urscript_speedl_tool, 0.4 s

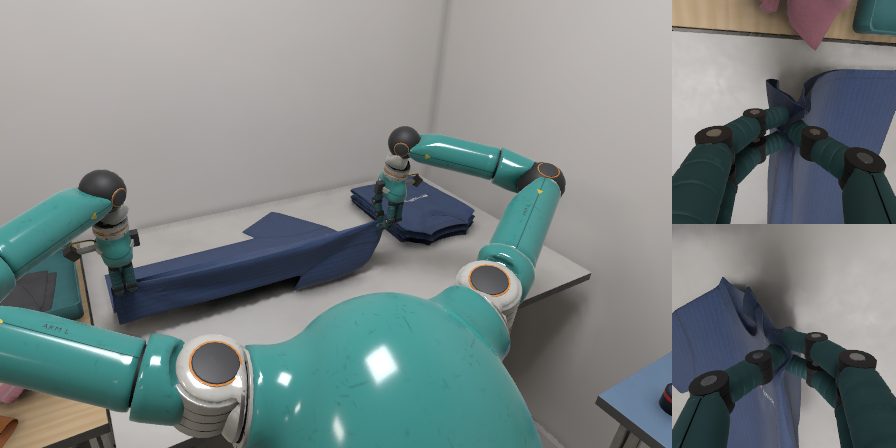R 133 573 1063, -12 97 21, 47 25 -85, 0, tips 0 -6 145, 12 6 146, -12 7 146. L -404 573 768, -11 97 20, -48 -23 85, 0, tips 0 10 145, 12 -4 146, -12 -4 146. Base. Camera 1531, 1 48 88, 100 -3 0

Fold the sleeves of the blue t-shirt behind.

speedl(in_tool([0.000, 0.084, 0.052, -0.09, 0.01, 0.00]), a=5) # right
rq_move(255) # right
set_thumb([0.000, 0.000, 0.000]) # right
set_index([0.000, 0.000, 0.000]) # right
set_middle([0.000, 0.000, 0.000]) # right
speedl(in_tool([0.003, -0.084, 0.053, 0.09, 0.00, 0.00]), a=5) # left
rq_move(255) # left
set_thumb([0.000, 0.000, 0.000]) # left
set_index([0.000, 0.000, 0.000]) # left
set_middle([0.000, 0.000, 0.000]) # left
set_base([0.000, 0.000, 0.000])
